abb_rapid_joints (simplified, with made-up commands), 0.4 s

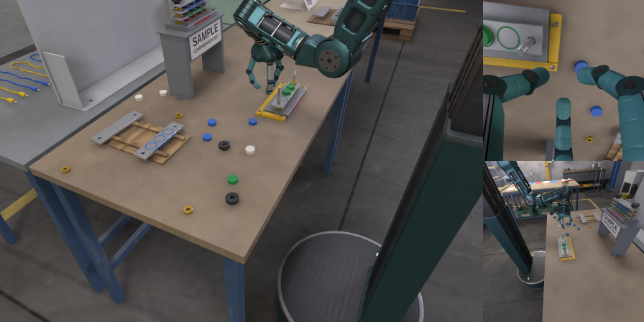R joints 11 13 94 -43 -111 -92, 415 -137 926, 0 -1 -100, 40 92 -1, 37, tips 0 -27 152, 23 13 153, -23 13 152. Torso joints 804. Base. Camera 45 763 1442, 35 -68 -65, -90 -45 -2
MoveAbsJ [11.1,13.0,93.9,-42.7,-111.0,-91.9], v10, fine, tool0;
g_MoveTo 36.8;
Set_thumb [0.0,-26.9,152.1];
Set_index [22.8,13.2,152.9];
Set_middle [-23.3,13.4,152.1];
Set_torso [804.0];
Set_base [0.0,0.0,0.0];

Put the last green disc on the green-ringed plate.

MoveAbsJ [-6.1,9.2,98.6,-42.3,-113.0,-90.4], v300, fine, tool0;
g_MoveTo 37.0;
Set_index [22.8,13.4,152.9];
Set_middle [-23.6,13.1,152.1];
